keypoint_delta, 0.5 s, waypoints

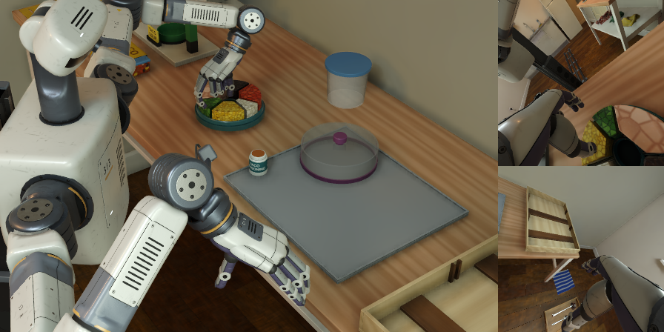R 11 822 825, 0 100 0, 100 0 -10, 96, tips 15 -12 123, 21 106 124, 4 106 125, -13 107 122, -28 104 102. L -94 1066 1751, 2 100 -2, 81 0 58, 70, tips 15 -4 125, 24 -89 126, 6 -89 125, -10 -41 65, -22 -39 59. Base. Camera 1156, 0 59 81, 100 1 0

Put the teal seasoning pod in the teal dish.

R500500500 L594491315488500522506501488t500501500i500500500m500500500r500501501l500500500 B500500500
